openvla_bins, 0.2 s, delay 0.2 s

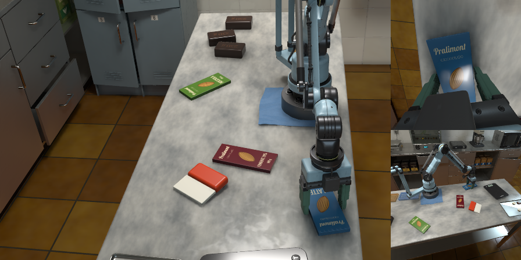R 290 168 1174, 9 81 58, -99 14 -3, 75. Camera 1757, -9 -81 -58

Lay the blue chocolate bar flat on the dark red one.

128 128 128 128 128 128 190
